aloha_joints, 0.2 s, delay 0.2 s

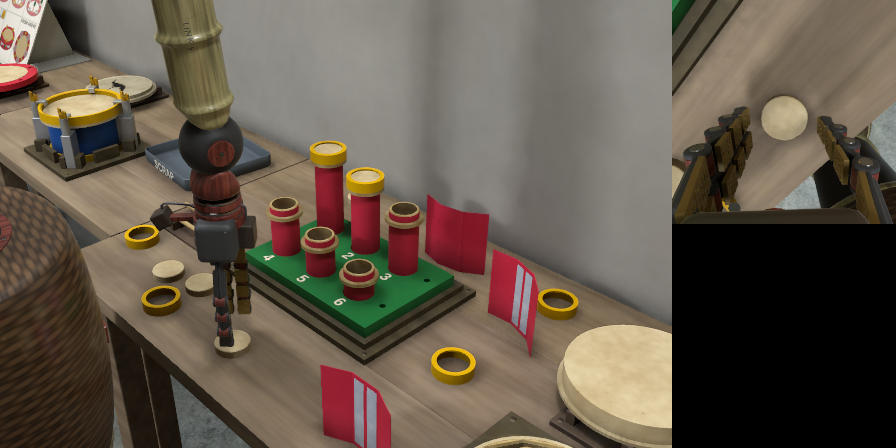R joints 5 12 56 107 2 5 30, 379 -31 54, 0 0 -100, -60 -80 0, 67. Torso joints 406. Base. Camera 12 -890 732, 47 73 -50, 83 -55 -2
[0.092, 0.203, 0.982, 1.869, 0.034, 0.083, 0.515, 0.50, 0.406, 0.000, 0.000, 0.000]

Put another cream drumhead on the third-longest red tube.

[0.091, 0.212, 0.988, 1.864, 0.025, 0.072, 0.524, 0.50, 0.406, 0.000, 0.000, 0.000]
